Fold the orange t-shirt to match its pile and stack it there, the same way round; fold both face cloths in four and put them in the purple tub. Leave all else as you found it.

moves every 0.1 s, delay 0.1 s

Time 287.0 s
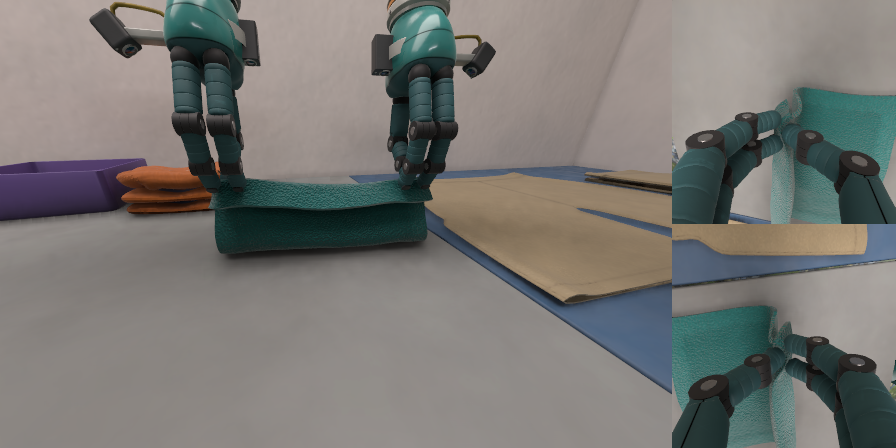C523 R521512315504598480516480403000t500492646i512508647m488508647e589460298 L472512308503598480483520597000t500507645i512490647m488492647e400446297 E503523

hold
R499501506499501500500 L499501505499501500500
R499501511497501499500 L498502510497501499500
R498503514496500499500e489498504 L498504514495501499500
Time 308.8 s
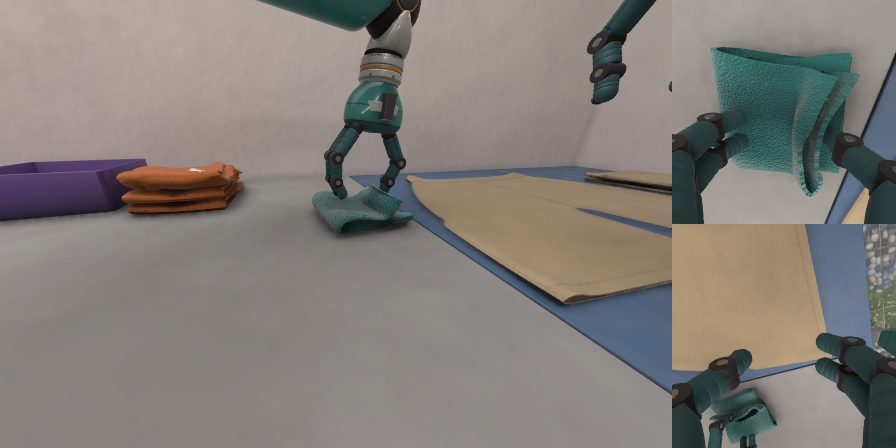C523 R573490312500600500499500400053t500464645i512534647m488534646e627446261 L510523342490599496594511532061t500540645i512462647m488462647e452457310 E503523

L500499500503500492500
L500498500503500492500
L500498500502500492500
L500499501501500495500
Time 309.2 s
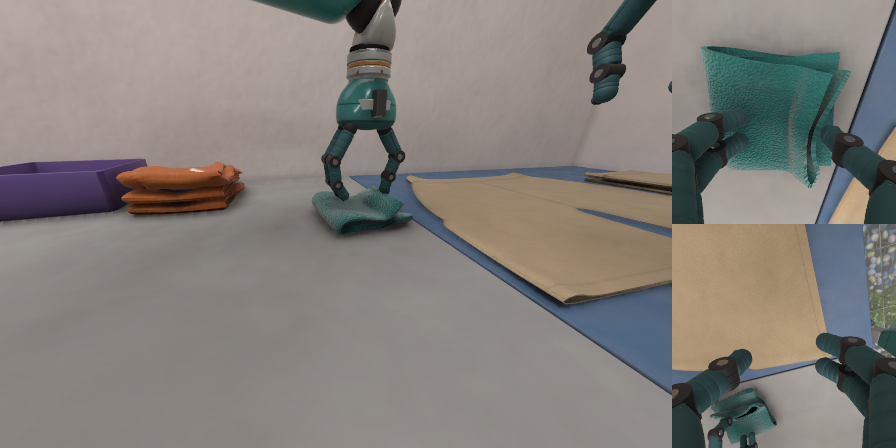C523 R573490312500600500499500400053t500464645i512534647m488534646e627446261 L511522342502600501595498533061t500540645i512462647m488462647e444456310 E503523

hold
L501500500
hold
hold
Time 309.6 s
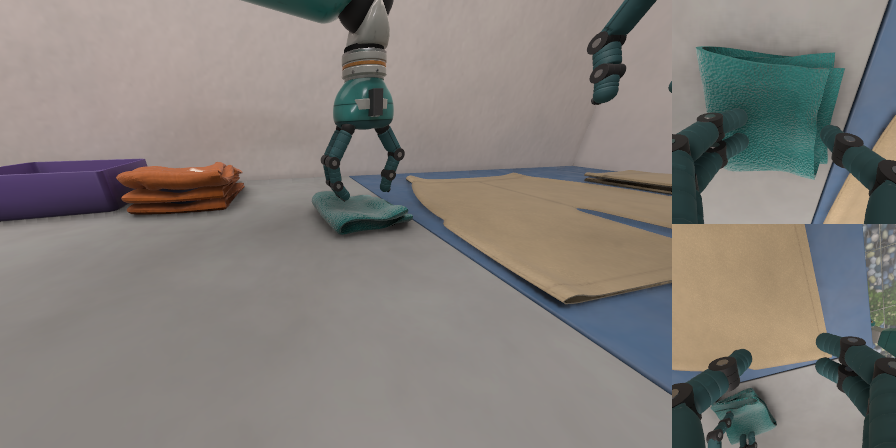C523 R573490312500600500499500400053t500464645i512534647m488534646e627446261 L511522342505600501594495533061t500540645i512462647m488462647e441456310 E503523

hold
L498498500500500499500t500495500i500505500m500505500
L495495499501500498500
L492494499501499498500t500495500i500505500m500505500
L492494499501499497500t500496500
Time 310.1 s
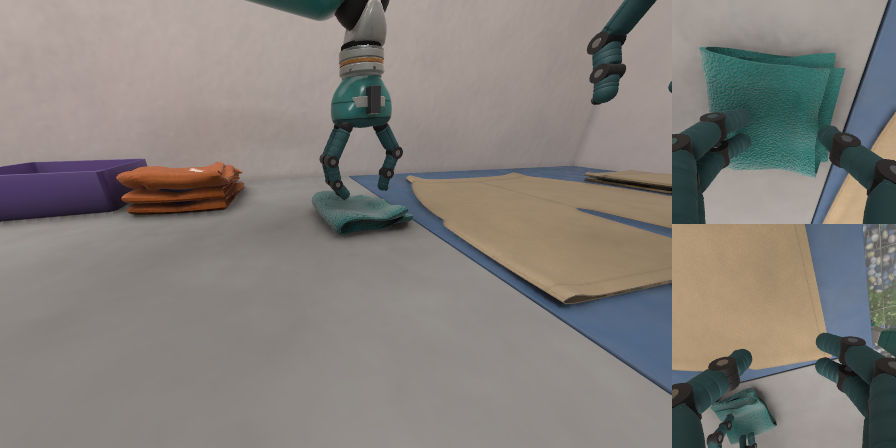C523 R573490312500600500499500400053t500464645i512534647m488534646e627446261 L510521342506600502594493533054t500536646i512465647m488465647e439456310 E503523

L491495498501498497500t500489498i500508499m500508499
L489497498501498497500t500496499i500503499m500503499
L488499498501499497500t500502500i500499500m500499500
L488500497501500496500t500505501
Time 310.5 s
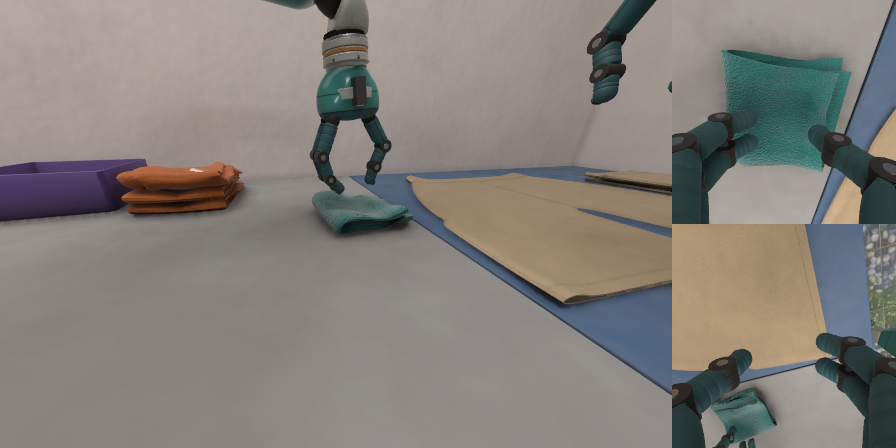C523 R573490312500600500499500400053t500464645i512534647m488534646e627446261 L506519341511599504593489535040t500528644i512471646m488471646e432455310 E503523

L489502496501500497500
L489504496501500497500i500499500
L490506496501500497500
L491507497501500498500
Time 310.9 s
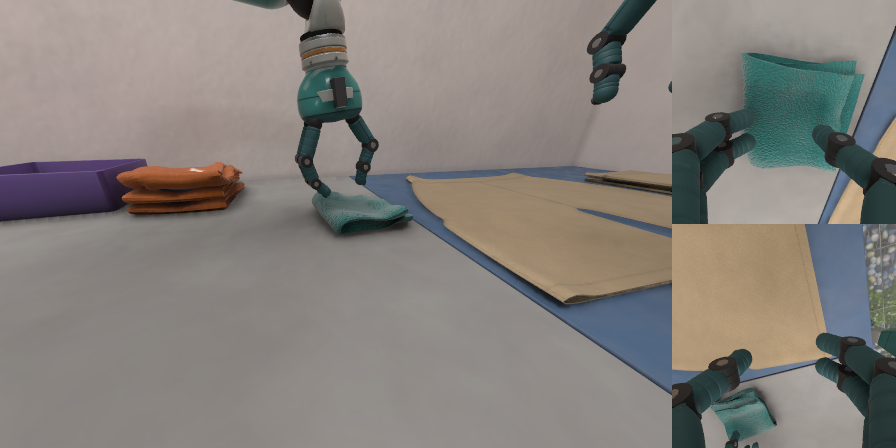C523 R573490312500600500499500400053t500464645i512534647m488534646e627446261 L501520339516599506592483535048t500533645i512468646m488468647e424455308 E503523

L493506497501500498500
L495505497
L497503499
hold
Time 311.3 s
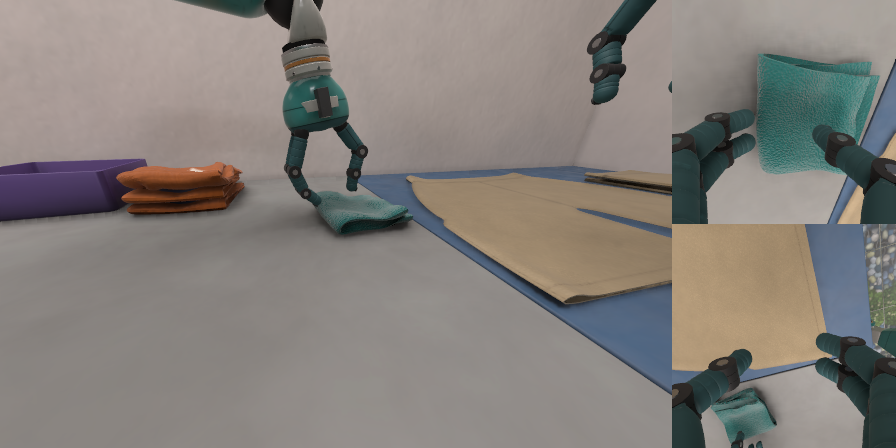C523 R573490312500600500499500400053t500464645i512534647m488534646e627446261 L498523338519598507592480534048t500533645i512468646m488468647e418457307 E503523

hold
hold
L500502500
L500505500
L500508499
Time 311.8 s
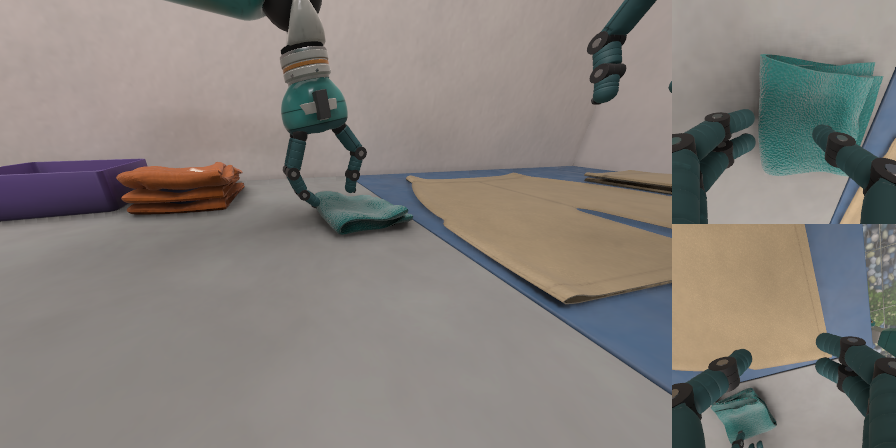C523 R573490312500600500499500400053t500464645i512534647m488534646e627446261 L497523338519598507592480534048t500533645i512468646m488468647e418457307 E503523

L500509499
L500509499
L501509499
L501508499
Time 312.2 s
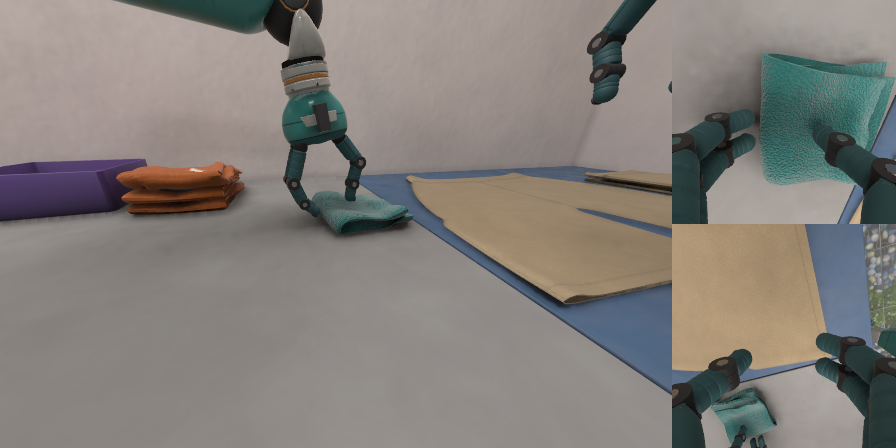C523 R573490312500600500499500400053t500464645i512534647m488534646e627446261 L497527338518598507592480534048t500533645i512468646m488468647e418459307 E503523

L500506500
L499503500
hold
L500500500500499500500
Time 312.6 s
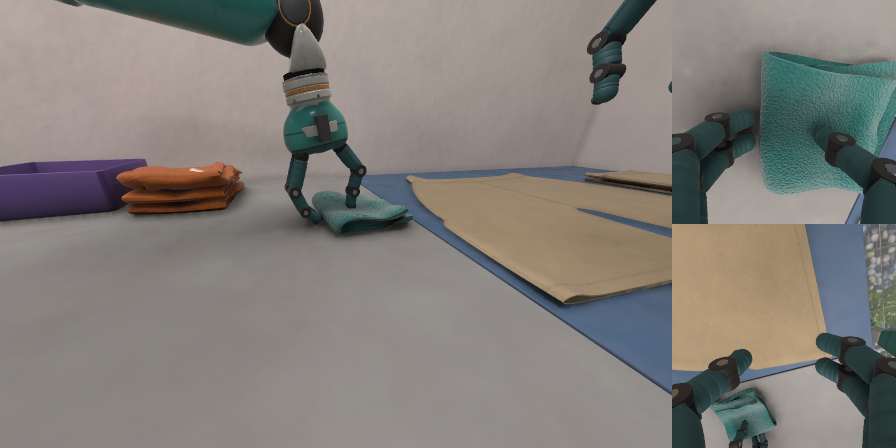C523 R573490312500600500499500400053t500464645i512534647m488534646e627446261 L498529337519598507592480534048t500533645i512468646m488468647e419461307 E503523

hold
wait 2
L500501500
hold
L500502500
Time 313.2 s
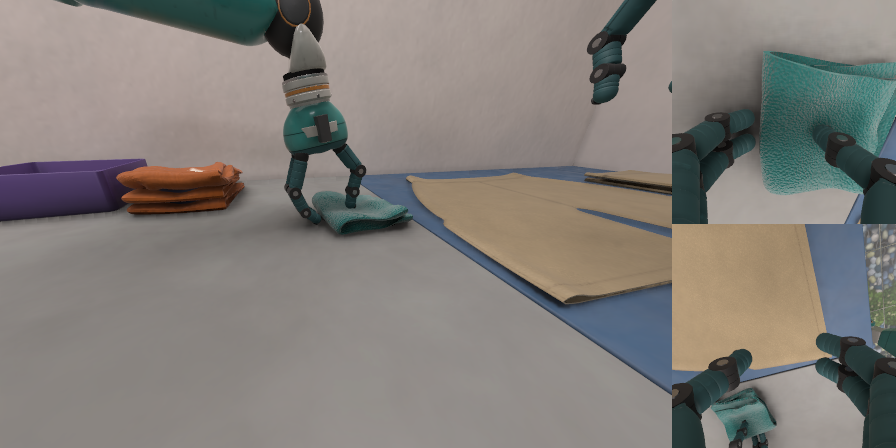C523 R573490312500600500499500400053t500464645i512534647m488534646e627446261 L498530337518598507592480535048t500533645i512468646m488468647e419461308 E503523

hold
L500502501
hold
hold
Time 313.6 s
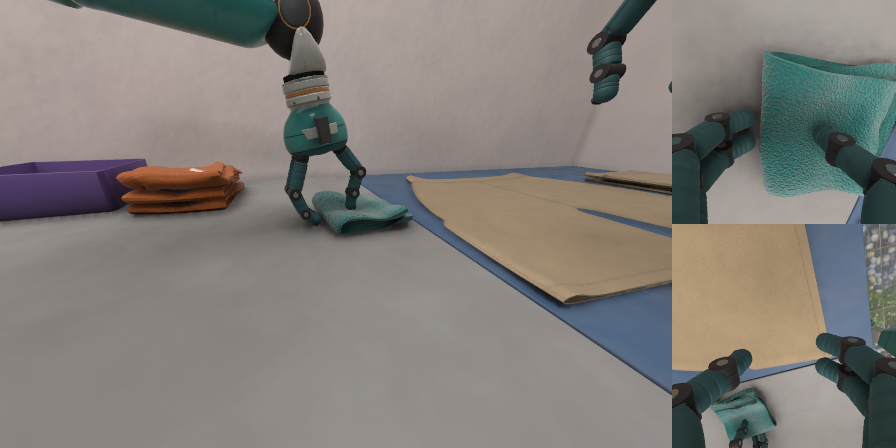C523 R573490312500600500499500400053t500464645i512534647m488534646e627446261 L498530338519598507592480535048t500533645i512468646m488468647e419461308 E503523

L500500500t500499500i500501500m500502500
L501500500500500499500t500495500i500505500m500505500
hold
L501501500501500498500t500495500i500505500m500505500
L501501500501500498500t500495500i500505500m500505500
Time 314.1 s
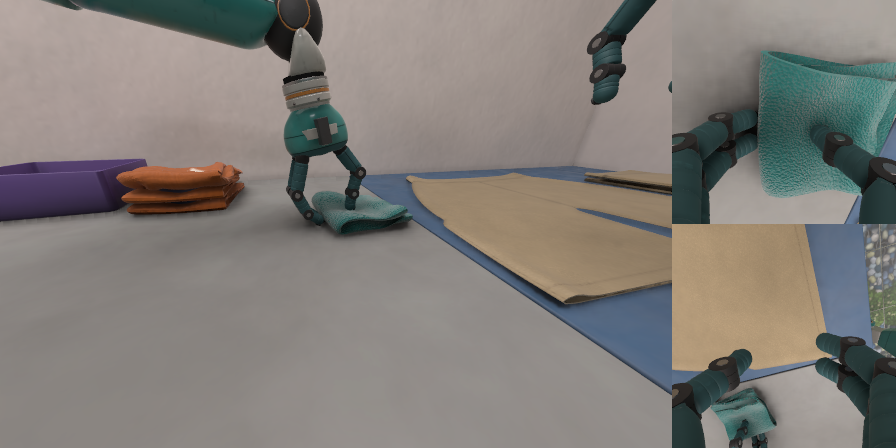C523 R573490312500600500499500400053t500464645i512534647m488534646e627446261 L498530338519598507591479535042t500530645i512471646m488472647e418461307 E503523

L501501501501500498500t500495500i500505500m500505500
L502501501501500498500t500495500i500505500m500505500
L502501500500500498500t500495500i500505500m500505500
L502501500500500498500t500495500i500505500m500505500
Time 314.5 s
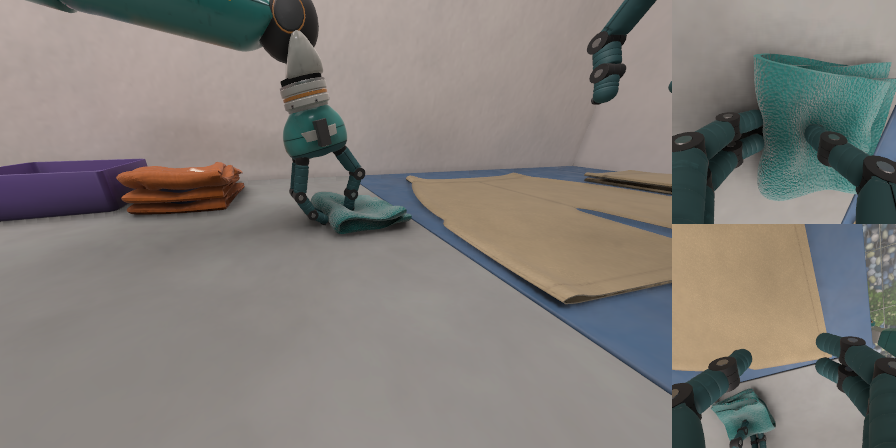C523 R573490312500600500499500400053t500464645i512534647m488534646e627446261 L499530338523597509591476535032t500526646i512476646m488477647e417462307 E503523

L501501501501500498500t500494500i500505500m500505500
L501501501501501498500t500494500i500505500m500506500
L502501501501501498500t500493499i500505500m500506500
L502502501501500498500t500493499i500505500m500506500
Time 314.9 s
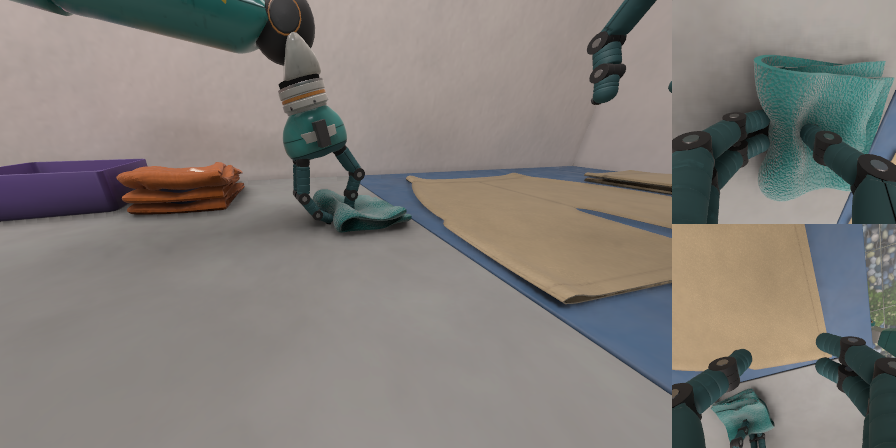C523 R573490312500600500499500400053t500464645i512534647m488534646e627446261 L499530338526596510590472534024t500522646i512481647m488481647e416463307 E503523

Lt500493499i500505500m500507499
L501501500500500498500t500498499i500505500m500507499
L501501500501500498500i500506499m500507499
L501502500501500498500i500506499m500507499
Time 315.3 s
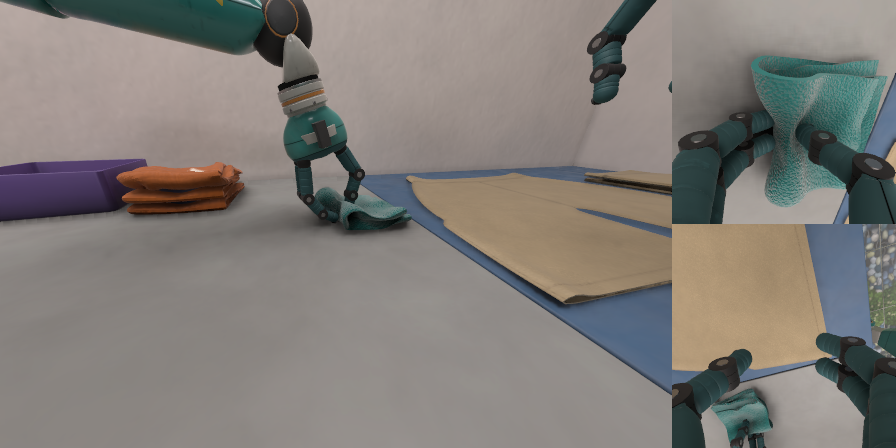C523 R573490312500600500499500400053t500464645i512534647m488534646e627446261 L500530338529595511589469533016t500519646i512485647m488486647e415463307 E503523

Li500506499m500507499
Lt500499500i500506500m500507500
Lm500507499
Li500507499m500508498
